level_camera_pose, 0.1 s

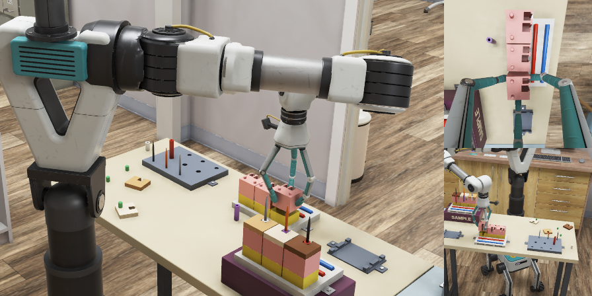R 183 820 1474, 0 100 0, 97 0 26, 50, tips 0 -31 199, 28 16 199, -26 16 199. Base. Camera 902, 1 42 91, 100 -3 0
R546705619500600500597500526050t500500500i500500500m500500500 B500500500

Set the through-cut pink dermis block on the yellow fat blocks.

R545705619500600501597500525035t500514497i482487495m516490496
